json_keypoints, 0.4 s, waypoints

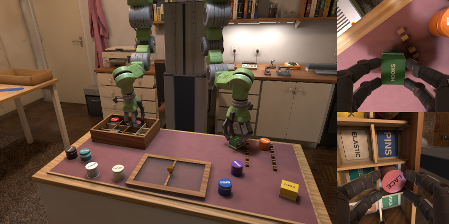R 395 -125 889, -30 0 -95, -95 1 30, 35, tips 19 -26 146, 18 25 146, -18 25 146, -18 -26 146. L 418 344 872, 0 0 -100, 57 82 0, 35, tips 18 26 146, 18 -25 146, -18 -25 146, -18 26 146. Base. Camera 1302 341 1374, -87 -29 -40, -30 95 -3
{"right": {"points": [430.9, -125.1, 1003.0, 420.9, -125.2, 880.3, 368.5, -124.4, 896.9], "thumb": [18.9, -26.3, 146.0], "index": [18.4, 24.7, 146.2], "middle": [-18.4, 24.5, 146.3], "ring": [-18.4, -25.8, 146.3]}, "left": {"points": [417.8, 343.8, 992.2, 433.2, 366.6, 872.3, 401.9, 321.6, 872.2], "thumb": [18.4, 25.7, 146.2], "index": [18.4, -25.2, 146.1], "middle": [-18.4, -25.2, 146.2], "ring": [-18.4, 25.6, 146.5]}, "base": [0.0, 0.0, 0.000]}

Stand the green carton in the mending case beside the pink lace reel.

{"right": {"points": [440.7, -123.8, 1006.7, 418.9, -124.5, 885.5, 367.6, -123.6, 907.6], "thumb": [17.9, -26.3, 146.0], "index": [18.4, 25.0, 146.3], "middle": [-18.4, 24.7, 146.3], "ring": [-18.4, -26.8, 146.3]}, "left": {"points": [418.1, 343.4, 1013.5, 429.2, 360.1, 893.5, 406.3, 327.2, 893.5], "thumb": [18.4, 18.4, 143.7], "index": [18.4, -13.2, 143.3], "middle": [-18.4, -12.2, 142.6], "ring": [-18.4, 12.3, 142.8]}, "base": [0.0, 0.1, 0.000]}
